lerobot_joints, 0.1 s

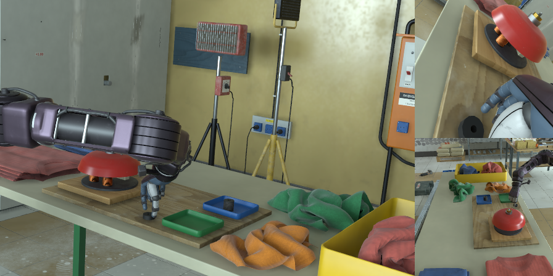R joints 95 78 -112 110 110 -43 -42, 424 -260 37, 0 0 -100, 49 87 0, 28, tips 13 11 104, 13 68 105, 5 36 63, -8 34 56, -18 33 50. Torso joints 564. Base. Camera -644 -1062 505, 84 51 -20, 53 -84 7
{"j1.pos": 95.2, "j2.pos": 77.8, "j3.pos": -112.2, "j4.pos": 109.6, "j5.pos": 110.0, "j6.pos": -42.8, "j7.pos": -42.2, "grip.pos": 35, "thumb_x.pos": 12.6, "thumb_y.pos": 10.8, "thumb_z.pos": 104.1, "index_x.pos": 12.8, "index_y.pos": 67.5, "index_z.pos": 105.2, "middle_x.pos": 5.4, "middle_y.pos": 36.2, "middle_z.pos": 62.7, "ring_x.pos": -8.5, "ring_y.pos": 34.1, "ring_z.pos": 55.6, "little_x.pos": -17.5, "little_y.pos": 33.1, "little_z.pos": 49.8, "t1.pos": 563.9, "forward.pos": 0.0, "left.pos": 0.0, "turn_left.pos": 0.0}

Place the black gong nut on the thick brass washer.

{"j1.pos": 93.5, "j2.pos": 77.5, "j3.pos": -112.7, "j4.pos": 109.3, "j5.pos": 109.6, "j6.pos": -41.1, "j7.pos": -42.9, "grip.pos": 25, "thumb_x.pos": 12.6, "thumb_y.pos": 16.4, "thumb_z.pos": 104.0, "index_x.pos": 12.8, "index_y.pos": 62.7, "index_z.pos": 105.2, "middle_x.pos": 5.4, "middle_y.pos": 36.2, "middle_z.pos": 62.8, "ring_x.pos": -8.5, "ring_y.pos": 34.1, "ring_z.pos": 55.6, "little_x.pos": -17.3, "little_y.pos": 33.1, "little_z.pos": 49.9, "t1.pos": 563.9, "forward.pos": 0.1, "left.pos": 0.0, "turn_left.pos": 0.0}
